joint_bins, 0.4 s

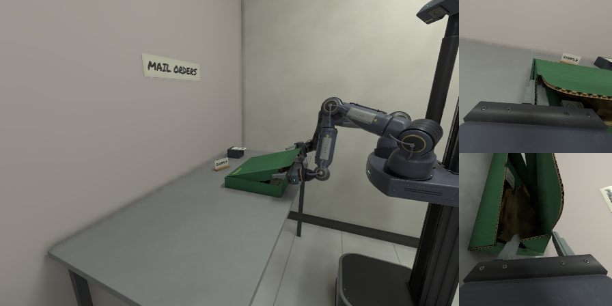R joints -10 89 -66 87 -38 -102 -38, 611 -212 119, 68 71 -21, 29 1 96, 69. L joints -26 83 -42 110 11 -76 27, 600 199 113, 98 1 -19, 2 -100 6, 3. Torso joints 582. Base. Camera 348 1212 520, 44 -86 -27, -89 -45 -2

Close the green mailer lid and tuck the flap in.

127 128 129 127 128 130 129 143 128 128 128 128 128 128 128 9 128 128 128 128
